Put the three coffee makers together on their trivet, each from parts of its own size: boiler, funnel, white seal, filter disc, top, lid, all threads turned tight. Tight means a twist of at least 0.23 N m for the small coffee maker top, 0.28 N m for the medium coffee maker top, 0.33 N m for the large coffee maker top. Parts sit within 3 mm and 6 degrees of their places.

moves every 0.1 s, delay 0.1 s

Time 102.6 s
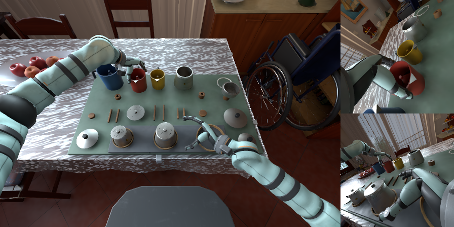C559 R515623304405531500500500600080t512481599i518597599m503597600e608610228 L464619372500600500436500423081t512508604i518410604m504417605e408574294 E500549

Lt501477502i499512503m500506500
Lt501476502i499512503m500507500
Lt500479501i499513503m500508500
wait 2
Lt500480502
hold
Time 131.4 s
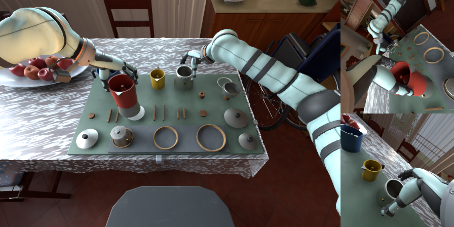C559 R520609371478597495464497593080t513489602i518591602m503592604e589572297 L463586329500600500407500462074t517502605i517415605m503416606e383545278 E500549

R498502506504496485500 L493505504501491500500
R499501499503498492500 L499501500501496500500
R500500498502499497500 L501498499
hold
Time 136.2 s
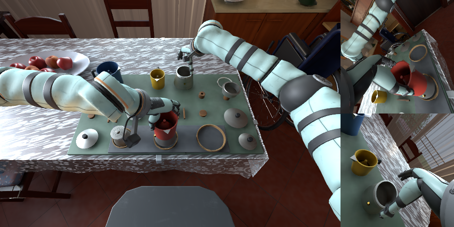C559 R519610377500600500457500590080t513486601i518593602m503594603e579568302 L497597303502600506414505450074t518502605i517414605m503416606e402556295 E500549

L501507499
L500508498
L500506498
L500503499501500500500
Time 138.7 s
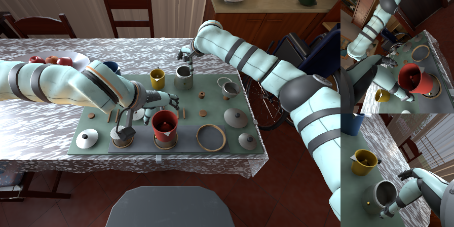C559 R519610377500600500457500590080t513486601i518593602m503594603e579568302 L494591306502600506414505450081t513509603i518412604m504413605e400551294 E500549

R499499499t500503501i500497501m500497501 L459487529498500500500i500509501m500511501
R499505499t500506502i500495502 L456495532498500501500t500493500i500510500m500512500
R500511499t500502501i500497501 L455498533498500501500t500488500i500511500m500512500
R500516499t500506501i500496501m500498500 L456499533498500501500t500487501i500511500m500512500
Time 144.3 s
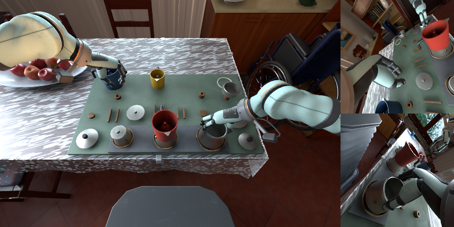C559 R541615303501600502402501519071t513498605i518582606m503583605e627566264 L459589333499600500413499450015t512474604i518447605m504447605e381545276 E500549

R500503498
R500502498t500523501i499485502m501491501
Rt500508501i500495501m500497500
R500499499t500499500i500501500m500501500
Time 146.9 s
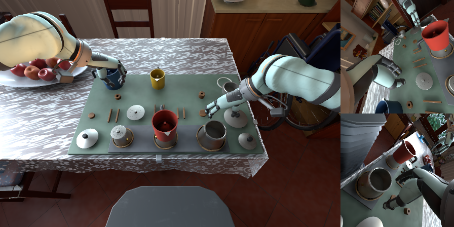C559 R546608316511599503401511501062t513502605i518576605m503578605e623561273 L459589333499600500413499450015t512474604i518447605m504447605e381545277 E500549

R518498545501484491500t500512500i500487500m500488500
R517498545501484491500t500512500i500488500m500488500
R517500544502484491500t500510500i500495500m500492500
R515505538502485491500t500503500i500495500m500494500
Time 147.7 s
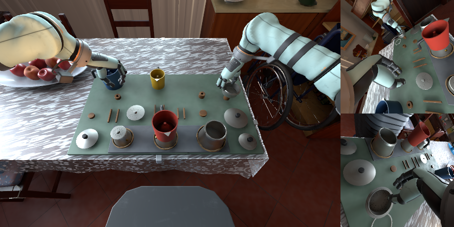C559 R560611349528595513414531459024t512520605i518557605m503557605e603561293 L459589332499600500413499450015t512474604i518447605m504447605e381545276 E500549

Rt501508498i500495499m500497499
Rt500495501i500503501m500502501
Rt500496501
hold
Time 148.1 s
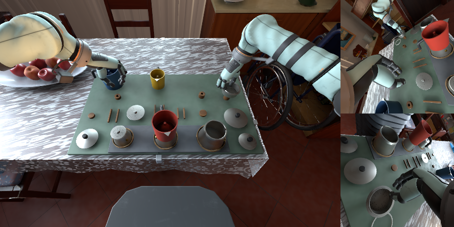C559 R560612350529595514414532460016t513526604i518554605m503555605e602561293 L459589332499600500413499450015t512474604i518447605m504447605e381545276 E500549

hold
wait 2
R501505498
R501512498
R501516499
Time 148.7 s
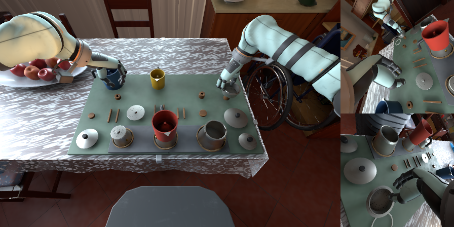C559 R560613350529595514414532460021t513522605i518556605m504557605e602562293 L459589332499600500413499450015t512474604i518447605m504447605e381545276 E500549

R501517499
R500512499
R500506499
hold
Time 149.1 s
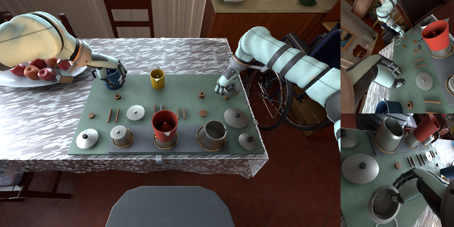C559 R560620350529595514414532460021t513522605i518556605m504557605e601566292 L459589332499600500413499450015t512474604i518447605m504447605e381545276 E500549

hold
Rt500503500i500498500m500497500
Rt500506500i500496500m500495500
Ri500496500m500495500
Rt500505500i500495500m500495500
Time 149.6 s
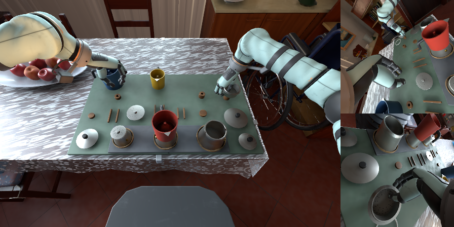C559 R560621350529595514414532460017t513525605i518555605m504554605e601567292 L459589332499600500413499450015t512474604i518447605m504447605e381545276 E500549

Rt500505500i500495500m500495500
Rt500505500i500495500m500495500
Rt500505500i500495500m500495500
Rt500505500i500495500m500495500
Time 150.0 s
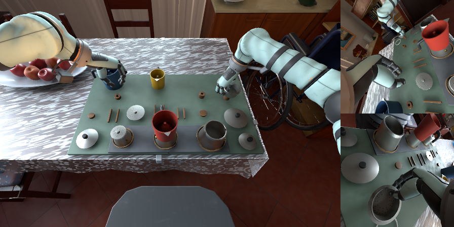C559 R560621350529595514414532460006t513530605i518549605m504549605e601567292 L459589332499600500413499450015t512474604i518447605m504447605e381545276 E500549

Rt500505500i500495500m500495500
Rt500505498i500497499m500499499
Rt501512494i499493496m500497497
Rt502520491i499489494m500495496
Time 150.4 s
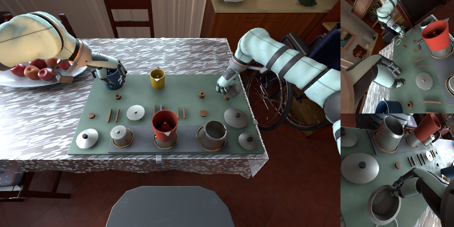C559 R560620350529595514414532460000t513533605i518546606m503545606e601567292 L459589332499600500413499450015t512474604i518447605m504447605e381545276 E500549

Rt502520491i499488494m500494497
Rt502518492
R500492498m501494497
R500486499
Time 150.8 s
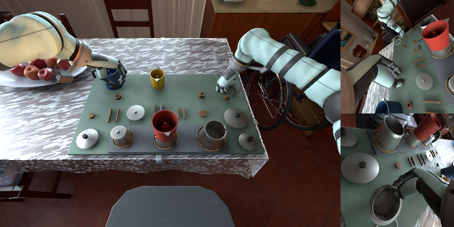C559 R560621350529595514414532460000t513535604i519544605m503545605e601567292 L459589332499600500413499450015t512474604i518447605m504447605e381545276 E500549

R500483499
R501483499
R501483499500501500500
R500481498499502500500
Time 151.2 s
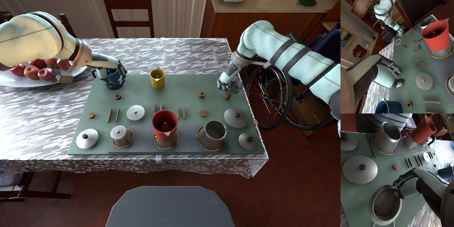C559 R560615350529595514414532460000t513535604i519544604m504545605e602563293 L459589332499600500413499450015t512474604i518447605m504447605e381545276 E500549

R497472494499504499500
R494464489500507499500
R487464478500509500500
R480468468500510501500
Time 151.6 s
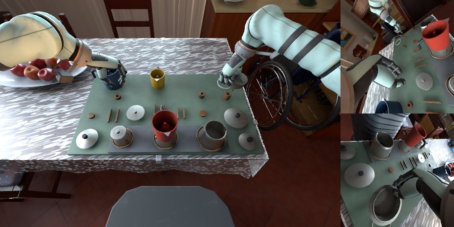C559 R559603347531594512412533465000t513535604i519544604m504545605e604557292 L459589332499600500413499450015t512474604i518447605m504447605e381545276 E500549

R476478461500510500500t503518492m500493497
R474488457499510500500
R472495455499510501500
R472498455499510501500
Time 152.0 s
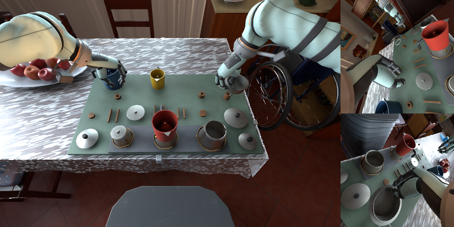C559 R550594334532594509409533477000t513535604i519544604m503545605e610550289 L459589332500600500413499450015t512474604i518447605m504447605e381545276 E500549

R471500454499510501500
R472501455499510501500
R476505461499509501500
R482509470499508501500
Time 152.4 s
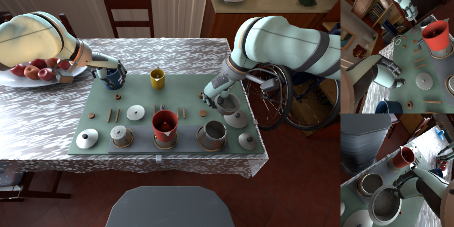C559 R536594312533594503406533493000t513535604i519544604m503545605e611548288 L459589332499600500413499450015t512474604i518447605m504447605e381545276 E500549

R490508483
R497505494
R500502499
R500500499
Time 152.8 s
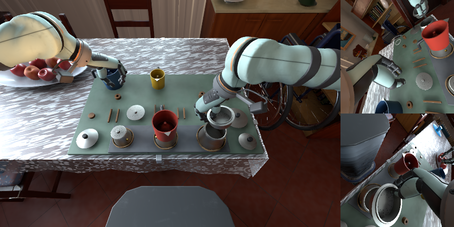C559 R532597304532595500405532500000t513536604i519544604m503544605e610550289 L459589332500600500413499450015t512474604i518447605m504447605e381545276 E500549

hold
hold
hold
hold
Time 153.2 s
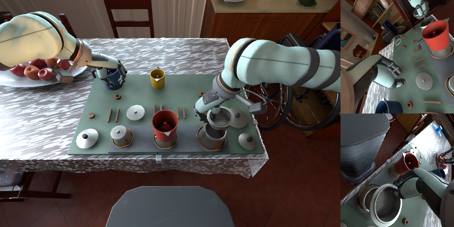C559 R531598304532595500405532500000t513535604i519544604m503544605e610550289 L459589332499600500413499450015t512474604i518447605m504447605e381545276 E500549

hold
R502505498502500503500
R503512498504500506500
R504515497505500507500
R504516497505500508500t504518492
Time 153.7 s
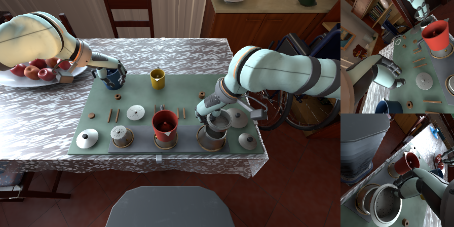C559 R532602304527596503404527501000t513535604i519544604m503544605e612553287 L459589332500600500413499450015t512474604i518447605m504447605e382545276 E500549

R504518497506500509500
R504517497506500508500
R503514498503500505500
R501511499501500502500
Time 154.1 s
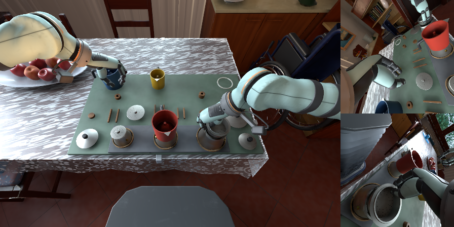C559 R533610304515598511401515503000t513535604i519544604m503544605e618561279 L459589332500600500413499450015t512474604i518447605m504447605e381545276 E500549

R500507499
R499503499t503514494i498491496m501496498
R500501499t501505498i499497499m500498499
Rt500499500i500501500m500501500
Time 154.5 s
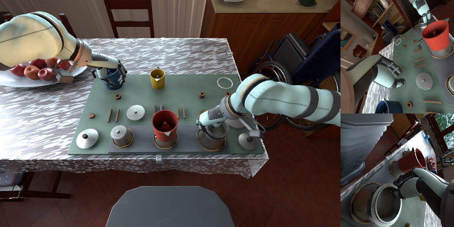C559 R533613304514598511401514503000t514535604i519544604m504544605e619564277 L459589333500600500413499450015t512474604i518447605m504447605e381545276 E500549

Rt500499500
Rt500499500i501502500m500502500
Rt500499500i501503500m500503500
Rt500495499i500507500m500507500
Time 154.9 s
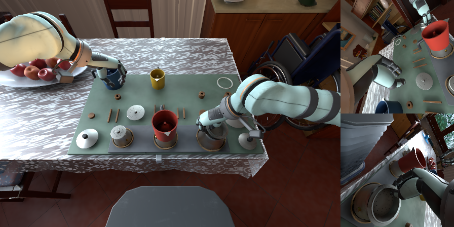C559 R533613304514598511401514503000t513532604i520545604m503545605e619564277 L459589333499600500413499450015t512474604i518447605m504447605e381545276 E500549

Rt500490500i501512501m500509501
Rt500491500i499513501m500508500
Rt500495500i498505500m500505500
Ri498500500m500502500
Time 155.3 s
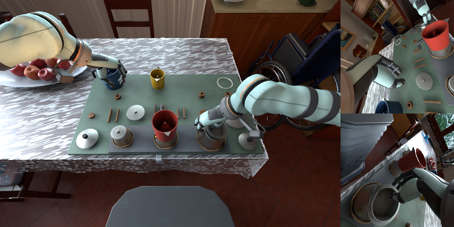C559 R533613304514598511401514503017t513525604i520556605m503554605e619564277 L459589333499600500413499450015t512474604i518447605m504447605e381545276 E500549

hold
hold
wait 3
R500489499t500493500i500506500m500506500
R501479499t500488500i500512500m500512500e501491501
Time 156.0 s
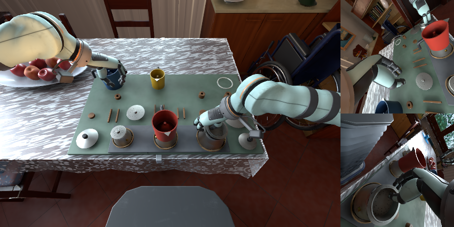C559 R533613304514598511401514503019t513524604i518556605m503556605e619564277 L459589333499600500413499450015t512474604i518447605m504447605e381545276 E500549

R506479499t500483500i500516500m500515500
R513484500t500482500i500518500m500517500
R520491500t500481500i500518500m500518500
R525496501t500482499i500514500m500519500
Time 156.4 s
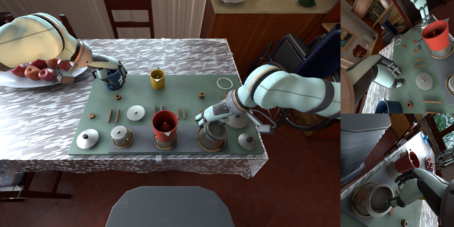C559 R536606304514598511401514503052t513507604i518572605m503571605e621560276 L459589333500600500413499450015t512474604i518447605m504447605e382545277 E500549

R524502501t500486498i500513498m500515499
R519506501
R510507500
R503507500
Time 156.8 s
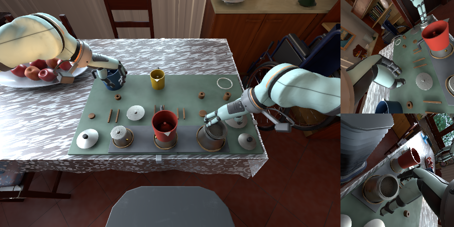C559 R545607305514598511401514503080t513489603i518590604m503591605e627556268 L459589333499600500413499450015t512474604i518447605m504447605e381545277 E500549

R499506500
R498505499
R499503499
hold
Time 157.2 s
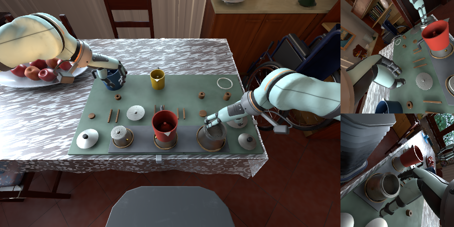C559 R546610305514598511401514502080t513488602i518591603m503592605e627558267 L459589333499600500413499450015t512474604i518447605m504447605e381545277 E500549

hold
hold
R500494499
R500490499
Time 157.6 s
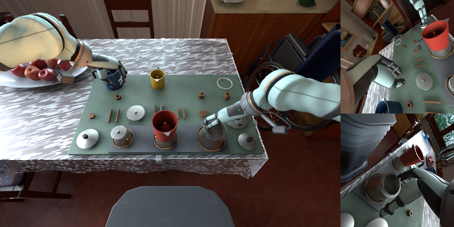C559 R546610305514598511401514503080t513487602i518591603m503592605e627558267 L459589333499600500413499450015t512474604i518447605m504447605e381545277 E500549

R500492499
hold
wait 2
Ri499500500m500499500
Ri498499500m500485500
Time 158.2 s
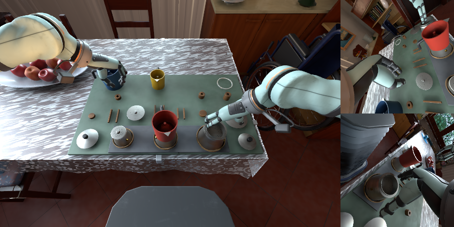C559 R546608305514598511401514503080t513487602i518591603m503592605e627557268 L459589333499600500413499450015t512474604i518447605m504447605e381545277 E500549

Rt500501500i497499500m501459489
Rt500502501i496498500m501450469
Rm501464462
Rm501484473
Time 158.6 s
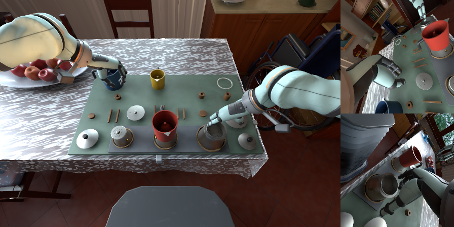C559 R546608305514598511401514503070t513488603i515590604m504552593e627557268 L459589333499600500413499450015t512474604i518447605m504447605e381545277 E500549

Rm501496489
Rm501498494
Rm500500495
Rm500500497
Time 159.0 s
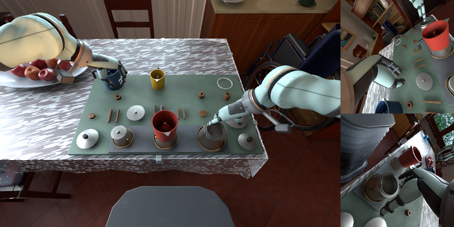C559 R546608305514598511401514503060t513489603i513589604m505536565e627557268 L459589333499600500413499450015t512474604i518447605m504447605e381545277 E500549

hold
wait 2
R502493508500504501500t500505501i499491499
R505488519500509502500t500509500i499483490
R509490534500513502500t500511496i500483488
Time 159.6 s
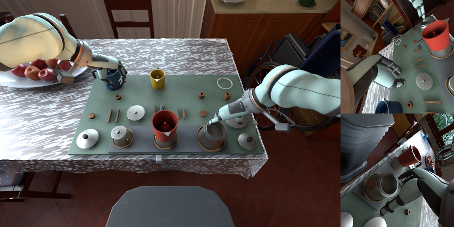C559 R546607307514598511401513505058t513491604i513586604m505537563e627556268 L459589333499600500413499450015t512474604i518447605m504447605e381545277 E500549

R512496546500516503500t500513489i501489489
R513498551500517503500t500512487i501490495
R514499553500517503500t500511490i501490499
R514499553501518503500t500510495i501488500
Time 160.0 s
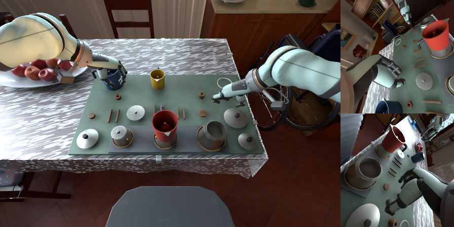C559 R550605322512599507403510524034t513505598i513568592m505537563e624557271 L459589333499600500413499450015t512474604i518447605m504447605e381545277 E500549

R514498552501518502500t501510498i501495500
R514498552501518502500t501511500i500495500
R514499552501518503500i500497500
R513502552501518503500t501506500
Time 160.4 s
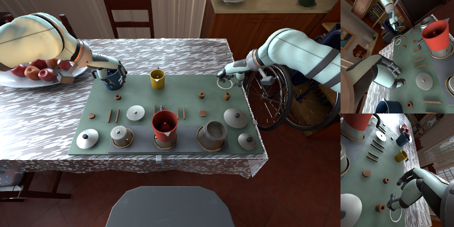C559 R557605349509600503414506551015t514519590i514557591m505536563e618560279 L459589333499600500413499450015t512474604i518447605m504447605e381545276 E500549

R513505552501518502500t500499499i501495498m500500499
R513512550501518502500t500497500i500499500m500500499
R512520547501518502500t500501500m500501500
R511531539501518502500t501505498i501495498m500500499
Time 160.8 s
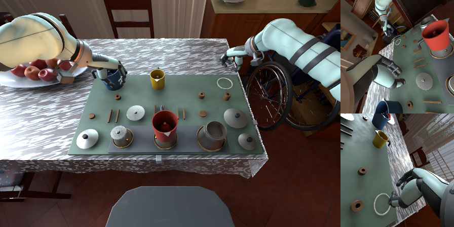C559 R563608371505600500431503572009t514522590i515552591m505536562e608563289 L459589333499600500413499450015t512474604i518447605m504447605e381545276 E500549

R508539530501518502500t500501500i500501500m500500501
R505541518502517502500t500501500
R503537508502514501500m500500501
R501524502501508500500
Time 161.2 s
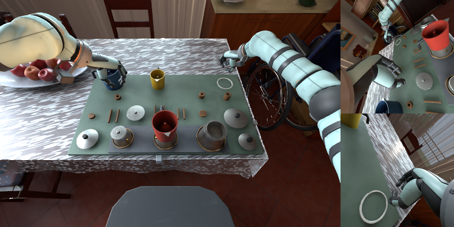C559 R567622385500600498449502586006t515525590i515552591m505536562e595570295 L459589332499600500413499450015t512474604i518447605m504447605e381545276 E500549

R500510499
R500502498
hold
hold
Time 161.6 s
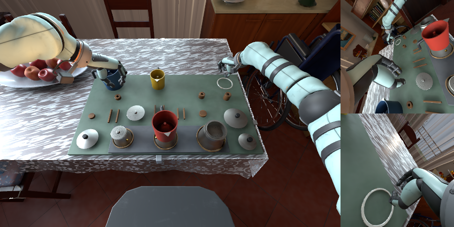C559 R567631386500600499458501591007t515525590i515554591m505537563e592573295 L459589332499600500413499450015t512474604i518447605m504447605e381545276 E500549

hold
hold
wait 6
R500503498
R500509497
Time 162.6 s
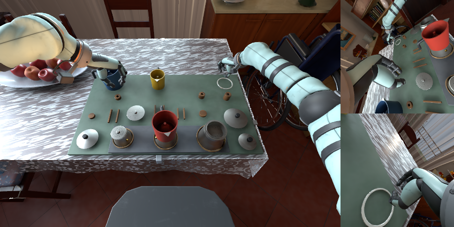C559 R567631386500600499458501591007t515525590i515554591m505537563e592573295 L459589333499600500413499450015t512474604i518447605m504447605e381545276 E500549

R500514497
R500516498
R500511498
R500505498
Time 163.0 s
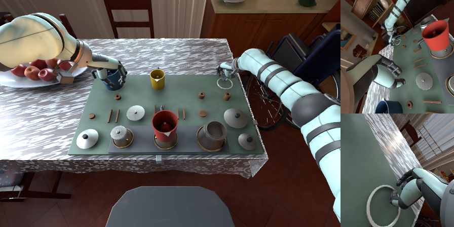C559 R567637386500600499458501591007t515525590i515554591m505537563e590576295 L459589333499600500413499450015t512474604i518447605m504447605e381545276 E500549

hold
hold
Rt500503500i500498500
Rt500505500i500496500
Ri500495500
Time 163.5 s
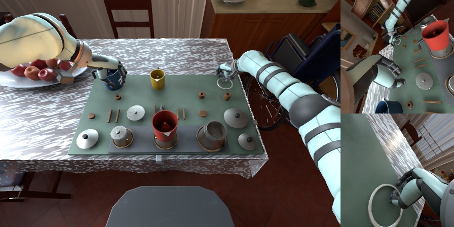C559 R567639386500600499458501591005t515527590i515553591m505537563e589577295 L459589333499600500413499450015t512474604i518447605m504447605e381545276 E500549

Ri501495500
Ri501495500
Rt500502500i501495500
Rt500502500i500495500
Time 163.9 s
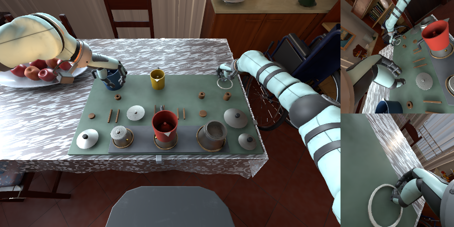C559 R567639386500600499458501591000t515530590i516547592m505537563e589577295 L459589333499600500413499450015t512474604i518447605m504447605e381545276 E500549

Rt500503500i500496500
Rt500499500i500499500
Rt500502499i500498499m500500499
Rt501503498i501497498m500500497
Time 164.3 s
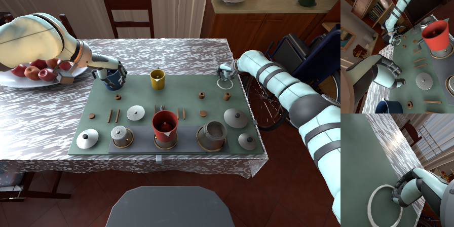C559 R567639386500600499458501591000t515531591i516544592m505536563e589577296 L459589333499600500413499450015t512474604i518447605m504447605e381545276 E500549

hold
Rt501504498i501497498m500500497
Rt500504498m500500497
R500494498
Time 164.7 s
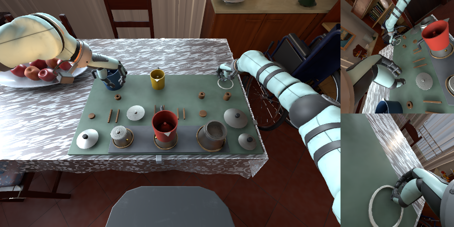C559 R567639386500600499458501591000t515531590i516544591m505537559e589577295 L459589333499600500413499450015t512474604i518447605m504447605e381545276 E500549

R500490498m500500497
R500485498501499500500
R500480497501497500500
R498470494500493501500m500501498
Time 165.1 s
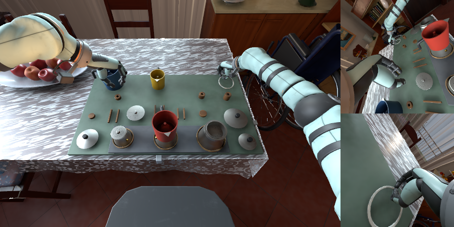C559 R567636386500600500457500590000t515531590i517544591m505537556e591576295 L459589332500600500413499450015t512474604i518447605m504447605e381545276 E500549

R496459489500489501500e517483498
R491456479500487500500
R488459469499486500500
R484467460499486500500
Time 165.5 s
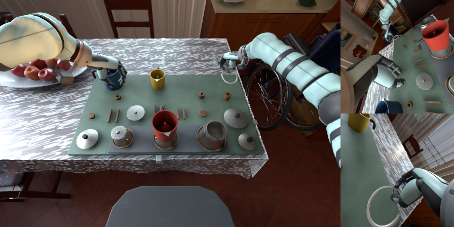C559 R564618379500600500442500582000t515531590i517544591m505538554e600569292 L459589332500600500413499450015t512474604i518447605m504447605e381545276 E500549

R481476455499486501500
R480484452499485501500
R479491450499485501500
R479495450499486501500
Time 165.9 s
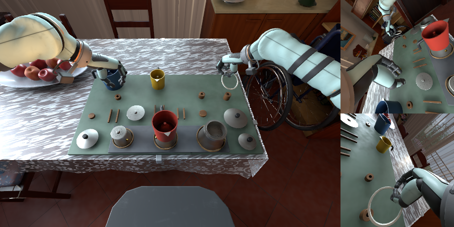C559 R556609360500600501426500568000t515531590i517543591m505538554e612565285 L459589333500600500413499450015t512474604i518447605m504447605e381545276 E500549

R479497450498486501500
R479498449498485500500
R478499449499485500500
R478499450499486501500
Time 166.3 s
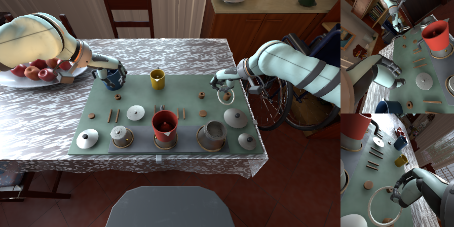C559 R547609338500600501414500551000t515531591i517543591m505538554e619564277 L459589333500600500413499450015t512474604i518447605m504447605e381545276 E500549

R479499450499486501500
R479498450499485500500
R479500450499486500500
R482505458499487500500i499498500
